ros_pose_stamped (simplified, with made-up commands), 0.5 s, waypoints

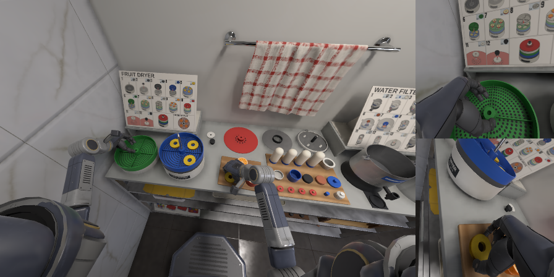R 433 -79 827, 6 -4 -100, 72 70 1, 34, tips 15 13 124, 15 80 125, 6 44 69, -10 40 61, -21 40 55. L 518 437 904, 19 -38 -91, -89 -45 0, 44, tips 15 -17 124, 23 -76 125, 6 -76 125, -10 -40 67, -21 -39 60. Base. Head 5 50. Camera 109 8 1501, 64 6 -77, 9 -100 0
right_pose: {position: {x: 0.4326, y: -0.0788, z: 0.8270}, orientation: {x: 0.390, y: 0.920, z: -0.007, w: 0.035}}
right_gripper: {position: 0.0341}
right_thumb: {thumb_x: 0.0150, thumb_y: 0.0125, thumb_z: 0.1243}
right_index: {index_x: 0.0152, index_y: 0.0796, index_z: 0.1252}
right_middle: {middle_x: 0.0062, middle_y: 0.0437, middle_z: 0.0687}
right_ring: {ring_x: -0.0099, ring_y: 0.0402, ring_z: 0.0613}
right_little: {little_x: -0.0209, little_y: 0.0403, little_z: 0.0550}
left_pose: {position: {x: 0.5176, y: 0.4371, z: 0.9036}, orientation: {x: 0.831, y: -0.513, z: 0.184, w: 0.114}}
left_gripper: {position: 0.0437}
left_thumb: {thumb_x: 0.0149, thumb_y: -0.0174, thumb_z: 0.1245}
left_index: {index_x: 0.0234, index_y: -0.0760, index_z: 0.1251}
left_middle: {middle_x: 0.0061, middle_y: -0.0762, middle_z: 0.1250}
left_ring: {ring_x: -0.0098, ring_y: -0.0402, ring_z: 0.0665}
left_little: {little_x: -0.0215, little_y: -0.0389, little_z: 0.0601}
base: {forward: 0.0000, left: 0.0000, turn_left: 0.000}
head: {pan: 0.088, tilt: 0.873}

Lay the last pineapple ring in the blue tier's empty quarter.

right_pose: {position: {x: 0.4324, y: -0.0789, z: 0.8434}, orientation: {x: 0.389, y: 0.920, z: -0.004, w: 0.034}}
right_gripper: {position: 0.0194}
right_thumb: {thumb_x: 0.0157, thumb_y: 0.0193, thumb_z: 0.1236}
right_index: {index_x: 0.0155, index_y: 0.0728, index_z: 0.1246}
right_middle: {middle_x: 0.0063, middle_y: 0.0442, middle_z: 0.0648}
right_ring: {ring_x: -0.0099, ring_y: 0.0406, ring_z: 0.0587}
right_little: {little_x: -0.0214, little_y: 0.0413, little_z: 0.0523}
left_pose: {position: {x: 0.5175, y: 0.4377, z: 0.9031}, orientation: {x: 0.831, y: -0.513, z: 0.184, w: 0.114}}
left_gripper: {position: 0.0443}
left_thumb: {thumb_x: 0.0150, thumb_y: -0.0169, thumb_z: 0.1245}
left_index: {index_x: 0.0234, index_y: -0.0761, index_z: 0.1258}
left_middle: {middle_x: 0.0061, middle_y: -0.0753, middle_z: 0.1250}
left_ring: {ring_x: -0.0099, ring_y: -0.0398, ring_z: 0.0658}
left_little: {little_x: -0.0213, little_y: -0.0389, little_z: 0.0602}
base: {forward: 0.0000, left: 0.0003, turn_left: 0.000}
head: {pan: 0.090, tilt: 0.870}
